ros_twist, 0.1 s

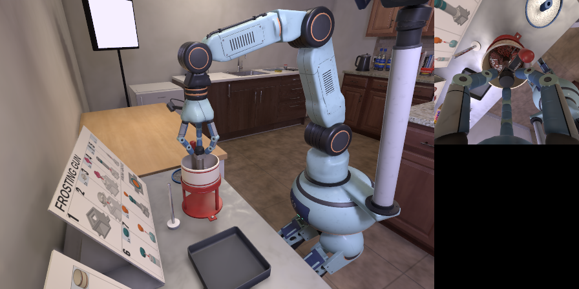R 437 72 210, 0 -1 -100, -92 -38 0, 37, tips 0 -26 146, 23 13 146, -23 13 146. Base. Camera 492 681 498, -16 -89 -42, -98 18 -2

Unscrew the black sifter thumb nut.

twist: {linear: {x: 0.000, y: 0.000, z: 0.000}, angular: {x: 0.00, y: 0.00, z: 0.00}}
gripper: {position: 0.032}
thumb: {thumb_x: 0.000, thumb_y: 0.033, thumb_z: 0.000}
index: {index_x: -0.037, index_y: -0.014, index_z: 0.001}
middle: {middle_x: 0.041, middle_y: -0.020, middle_z: 0.001}
cmd_vel: {linear: {x: 0.000, y: 0.000}, angular: {z: 0.00}}
